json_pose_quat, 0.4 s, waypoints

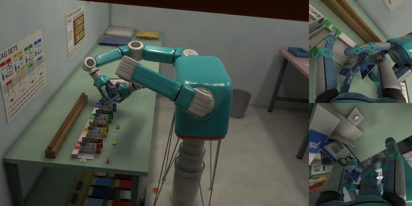R 469 -100 75, -66 23 -72, -75 -7 66, 0, tips 0 -2 107, 76 0 122, 0 8 112, -76 0 122. L 475 -63 83, 82 -3 -57, 57 -3 82, 2, tips 0 7 111, 76 0 121, 0 -8 111, -75 0 122. Base. Camera 227 1302 788, 0 -89 -46, -100 -5 8
{"right": {"position": [0.469, -0.100, 0.075], "rotation": [0.165, 0.650, -0.660, -0.339], "gripper": 0.000, "thumb": [0.000, -0.002, 0.107], "index": [0.076, 0.000, 0.122], "middle": [0.000, 0.008, 0.112], "ring": [-0.076, 0.000, 0.122]}, "left": {"position": [0.475, -0.063, 0.083], "rotation": [0.331, 0.643, 0.611, 0.322], "gripper": 0.002, "thumb": [0.000, 0.007, 0.111], "index": [0.076, 0.000, 0.121], "middle": [0.000, -0.008, 0.111], "ring": [-0.075, 0.000, 0.122]}, "base": [0.000, 0.000, 0.000]}

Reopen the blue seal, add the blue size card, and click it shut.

{"right": {"position": [0.468, -0.100, 0.075], "rotation": [0.164, 0.651, -0.660, -0.337], "thumb": [0.000, 0.010, 0.098], "index": [0.077, 0.000, 0.122], "middle": [0.000, -0.018, 0.085]}, "left": {"position": [0.475, -0.068, 0.083], "rotation": [0.328, 0.644, 0.611, 0.323], "gripper": 0.000, "thumb": [0.000, -0.009, 0.096], "index": [0.076, 0.000, 0.122], "middle": [0.000, 0.016, 0.085]}, "base": [0.000, 0.000, -0.001]}
